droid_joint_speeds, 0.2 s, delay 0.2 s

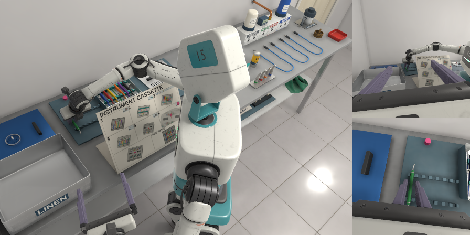R joints 90 22 -108 65 -108 75 96, 649 -236 894, 30 -30 -91, -72 -70 0, 24. L joints 8 34 44 123 -61 91 -18, 362 262 1197, 42 -90 -7, -88 -43 22, 128. Torso joints 387. Base. Camera 180 764 2093, -2 -68 -73, -99 -9 11

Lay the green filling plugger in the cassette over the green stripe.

[0.19, 0.02, -0.07, 0.10, 0.14, 0.07, 0.00, 0.95, 0.01, 0.01, 0.01, 0.00, 0.01, 0.00, 0.01, 0.00, -0.004, 0.000, 0.000, 0.00]
